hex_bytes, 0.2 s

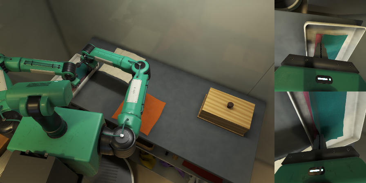R -345 1099 909, -22 96 14, -81 -26 52, 2. L -438 1099 764, -21 97 13, -81 -25 52, 2. Base. Camera 1132, -1 84 55, 100 1 0

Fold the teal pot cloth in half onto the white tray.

800800800800800800FA6800800800800800800FAE800800800
